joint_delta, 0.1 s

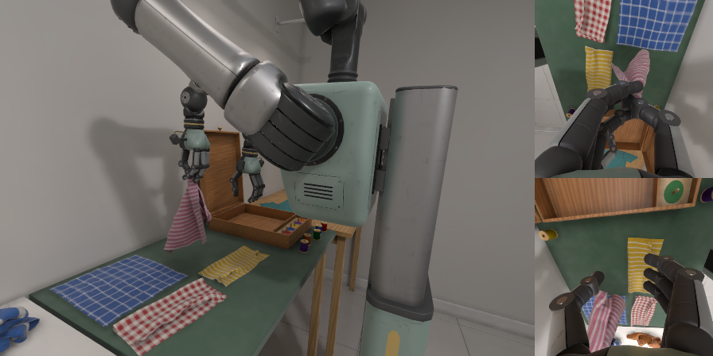R joints 126 41 -117 134 -70 12 -1, 414 -179 213, 9 1 -100, -100 -2 -9, 58, tips 0 -38 145, 23 37 146, 0 37 147, -23 37 146. L joints 128 13 -110 103 -71 34 0, 476 21 296, -1 0 -100, 100 2 -1, 0, tips 0 7 139, 23 16 138, 0 -5 148, -23 15 138. Torso joints 734. Base. Camera -90 622 437, 45 -88 -16, -88 -47 5

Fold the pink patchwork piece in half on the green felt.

R501504499511499493506502t500499500i500500500m500500500r500501500 L517492486484507520489500t500484490i500500500m500523488r500500499 T499
